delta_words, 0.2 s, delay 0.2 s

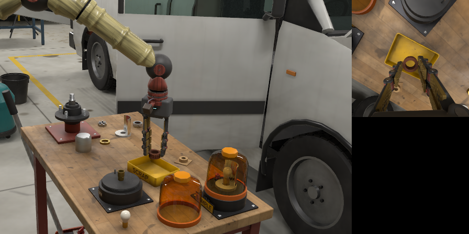R -27 627 1374, 1 100 0, -96 1 29, 39. Camera 723, 2 35 94, 100 -7 0

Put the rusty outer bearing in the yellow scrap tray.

R left 2 down 34 away 1 ccw 1 close 11
